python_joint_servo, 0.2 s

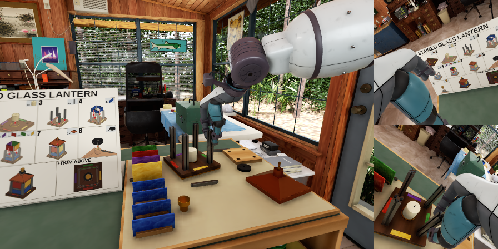R joints 1 120 35 116 71 -58 72, 750 -372 120, 6 -2 -100, 96 -26 6, 13, tips 21 34 153, 23 83 155, 9 52 89. L joints 142 45 -68 104 78 -100 55, 739 171 348, 0 0 -100, -100 0 0, 119, tips 22 14 152, 30 -130 154, 6 -130 154. Torso joints 285. Base. Camera 319 20 311, 79 -55 -26, -57 -82 0
right.servo_j([0.013, 2.098, 0.614, 2.017, 1.247, -1.011, 1.248])
right.gripper.move(0.013)
right.move_thumb(0.021, 0.034, 0.153)
right.move_index(0.023, 0.083, 0.155)
right.move_middle(0.009, 0.052, 0.089)
left.servo_j([2.486, 0.790, -1.193, 1.810, 1.354, -1.741, 0.954])
left.gripper.move(0.119)
left.move_thumb(0.022, 0.014, 0.152)
left.move_index(0.030, -0.130, 0.154)
left.move_middle(0.006, -0.130, 0.154)
torso.move(0.285)
base.move(0.000, 0.000, 0.000)

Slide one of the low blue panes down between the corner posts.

right.servo_j([0.029, 2.100, 0.618, 2.012, 1.268, -1.020, 1.232])
right.move_thumb(0.020, 0.034, 0.153)
right.move_index(0.022, 0.082, 0.155)
right.move_middle(0.009, 0.053, 0.092)
